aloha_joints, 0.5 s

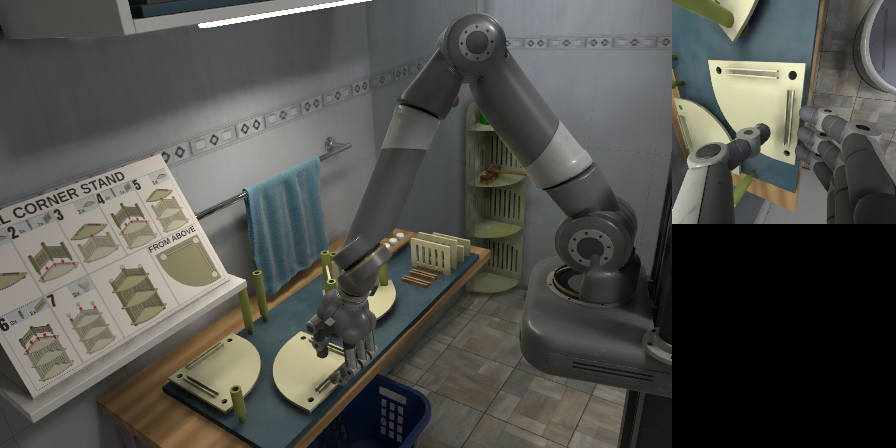R joints 8 30 37 128 -83 36 -85, 521 157 92, 32 -8 -94, -91 23 -33, 36, tips 0 -31 175, 30 28 178, 0 28 178, -30 28 178. Torso joints 711. Base. Camera 100 949 802, 40 -82 -42, -91 -40 -9
[0.132, 0.530, 0.653, 2.237, -1.444, 0.629, -1.487, 0.23, 0.000, -0.031, 0.175, 0.030, 0.028, 0.178, 0.000, 0.028, 0.178, -0.030, 0.028, 0.178, 0.711, 0.000, 0.000, 0.000]

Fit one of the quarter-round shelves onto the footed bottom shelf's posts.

[0.069, 0.606, 0.578, 2.233, -1.588, 0.602, -1.333, 0.20, 0.000, -0.028, 0.175, 0.030, 0.026, 0.178, 0.000, 0.026, 0.178, -0.030, 0.025, 0.178, 0.711, 0.000, 0.000, 0.000]
